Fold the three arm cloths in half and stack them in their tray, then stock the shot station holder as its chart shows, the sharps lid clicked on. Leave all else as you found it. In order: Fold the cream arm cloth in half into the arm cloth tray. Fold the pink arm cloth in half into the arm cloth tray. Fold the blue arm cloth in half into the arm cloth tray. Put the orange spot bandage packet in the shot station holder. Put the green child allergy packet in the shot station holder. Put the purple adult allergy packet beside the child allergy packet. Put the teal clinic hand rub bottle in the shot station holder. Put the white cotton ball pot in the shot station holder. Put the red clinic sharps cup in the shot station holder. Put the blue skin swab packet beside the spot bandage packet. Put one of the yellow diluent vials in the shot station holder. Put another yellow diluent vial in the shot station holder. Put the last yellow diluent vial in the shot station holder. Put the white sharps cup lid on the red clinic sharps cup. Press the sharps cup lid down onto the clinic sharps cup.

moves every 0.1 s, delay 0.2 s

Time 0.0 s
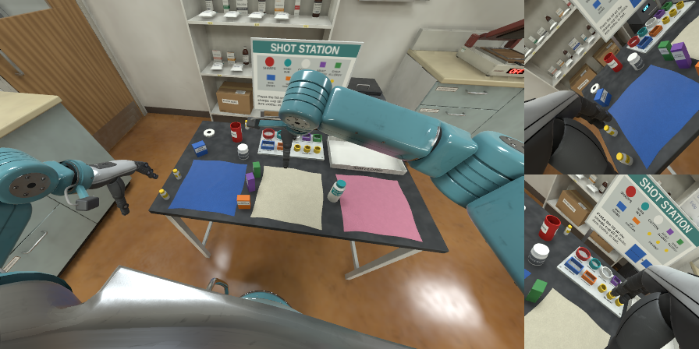C551 R518584341500600500523500597096t515488623i521606624m504606625e579549289 L416600316500600500477500403096t515512623i521394624m504394625e380584236

hold
R501500500 L501500502
R503501500 L503500505m500501500
R506502500t500503501i500498501m500499500 L507500511t500497501i500502501
R510504500t500509503i500495502m500497501 L511500518t500491503i500506502m500503501
R514505501t500501500i500499500m500499500 L516500526t500499500i500501500m500501500
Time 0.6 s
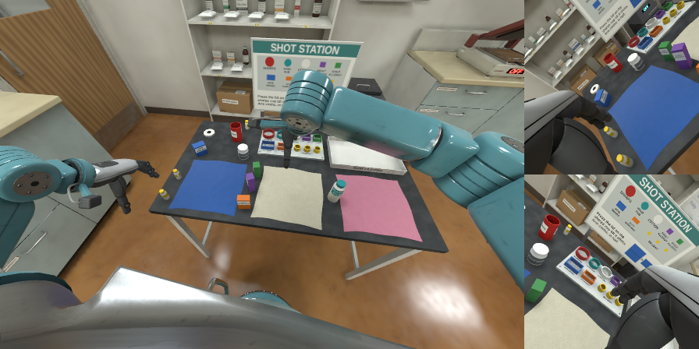C551 R518585341500600500523500597096t515488623i521606624m504606625e579549289 L416600317500600500477500403096t515512623i521394624m504394625e380584237

R518506501t500511502i500493502m500495500 L520500533t500489502i500507502m500506500
R520507501t500501500i500501500m500499500 L523500536t500499500i500500499m500501500
R521508501i500500499m500496500 L525500537t500498501i500499500
R520508501t500499499m500496500 L529501533t500490501i500502500m500502500e508495546
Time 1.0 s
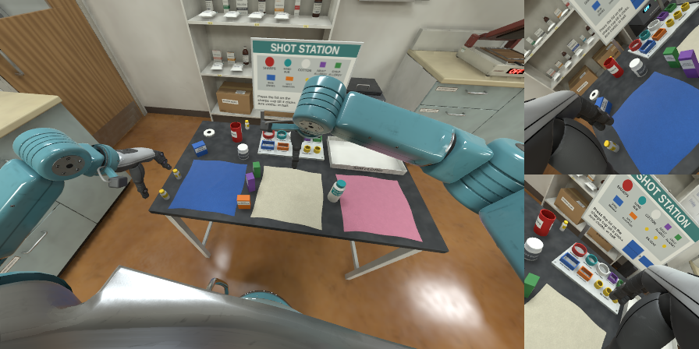C551 R524586341500600500523500597092t515494625i521599626m504603626e584550287 L423600327500600500477500403092t515506625i521401626m504397626e377581250

R519508501t500501500i500501499 L533501527t500500499i500496499m500502500e517505542
R516508500t500504500m500496500 L540500519t500501499i500501499m500504500e525514538
R515508501i500503498m500496500 L544500513t500502499m500504500
R514508501t500503500i500509498m500496500 L546501509t500498499
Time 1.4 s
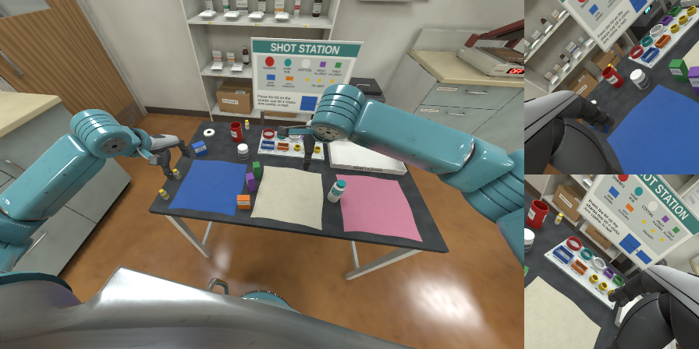C551 R533590341500600500523500597085t515497625i521595627m504598626e591552283 L436601342500600499477499403084t515500625i521401626m504400626e380578270

R513508501500499500500i500508498m500500499 L547501508i500503500m500504500
R513508500t500509501i500501500m500497500 L547500507t500497500i500504500m500504500
R513508500t500501499i500501499 L547500507500499500500t500496500i500504500m500504500
R513508501t500501499i500495499m500495500 L546501508t500495500i500503500m500504500
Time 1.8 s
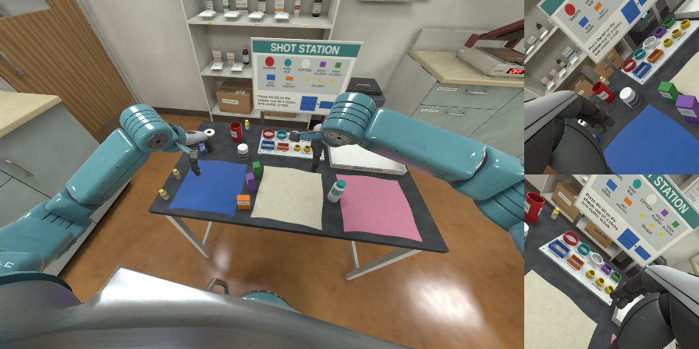C551 R538593342500600500522500597082t515500625i521600626m504595625e595554281 L453601345500600500477500403080t515499624i521404626m504404626e394585284

R513508501t500501499i500494499m500495500 L546501508t500495500i500503500m500505500
R513508501t500504500i500493499m500495500e510500493 L546501507t500495500i500503500m500505500
R513508501t500505500i500491499m500495500 L546501507i500503500m500505500
R513507501t500505500i500490500m500495500 L545501508t500496500i500503500m500505500
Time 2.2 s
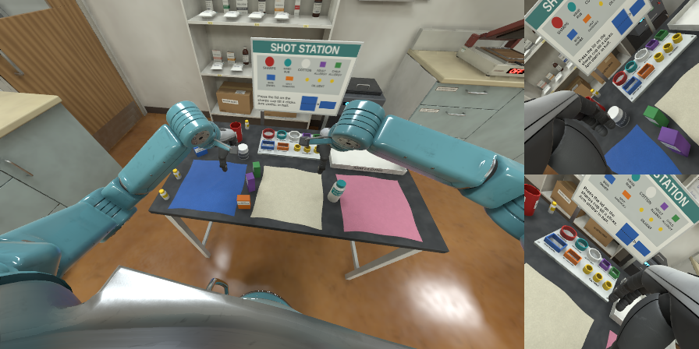C551 R544597342500600500522500598072t515504624i521593626m504589625e599555277 L475601349500600500478499402069t515494624i521409626m504410626e412589294

R513508501500499500500t500504500i500496500m500495500 L544501508t500496500i500504500m500505500
R511507501t500504500i500495500m500495500 L539500506m500505500
R509506500t500507500i500495500m500498500 L532500505501499499500t500497500i500503500m500504500
R506504500t501516498i500489499m500495499 L523500504i500503500
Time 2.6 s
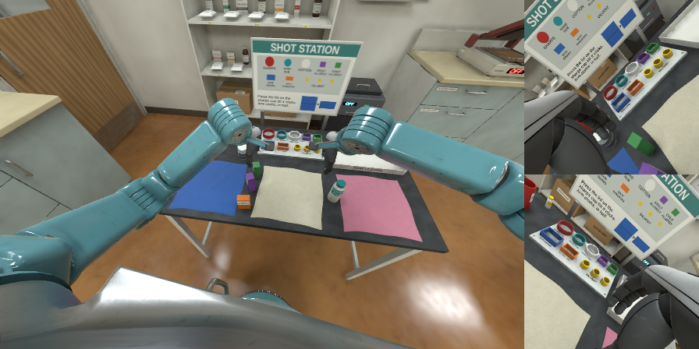C551 R549600342500600500521500598059t515510624i521584626m504583625e603556275 L494602352499600499478499402059t515489624i521414626m504416626e429589301

R504503500t500501500i500499500m500499500 L515500503i500503500
L508501501i500504500
R501500500 Lt500493499m500503499
L500500500t500488499i500506499m500504499
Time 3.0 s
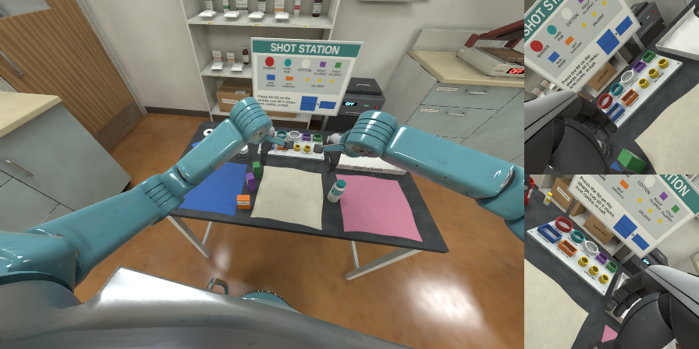C551 R552602342500600500521500598046t516518624i521578625m504580625e605557273 L503601353500600500479500402053t515487624i521417626m504419626e438587303

Lt500502500i500501500m500499500
hold
R500501500
R500503500 L500503500
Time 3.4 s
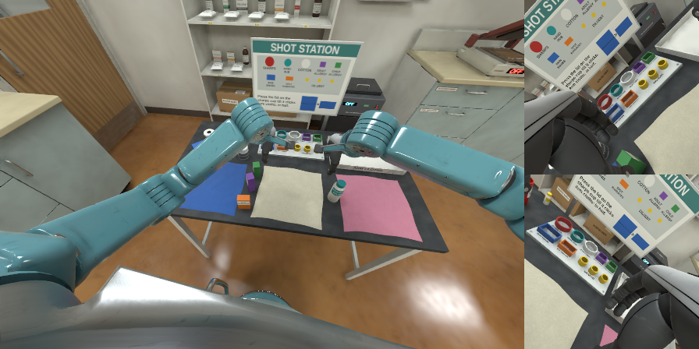C551 R552602342500600500521500598051t515514624i521580625m504580625e605557273 L503602353500600500479500402043t515480624i521422625m504422625e439587303

R500506500 L500506500t500501500
R499510500 L500511500
R499515500 L500515500
R500520500 L500520499
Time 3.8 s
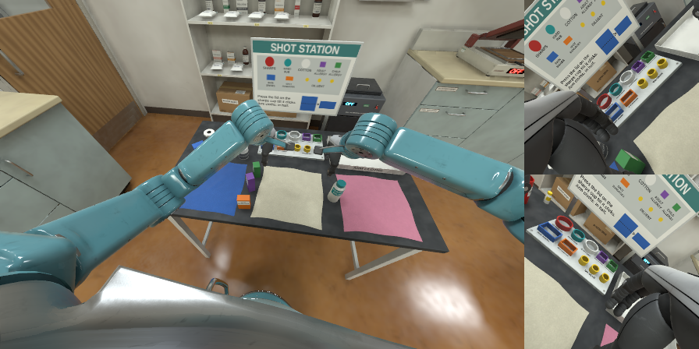C551 R552603342500600500521500598051t515514624i521580625m504580625e605557273 L503603353500600500479500402052t515487624i521420626m504419625e438588302

R500525500 L500525499
R500531500e497512497 L500531499
R500536500e496513497 L500535500
R500539500 L500539500
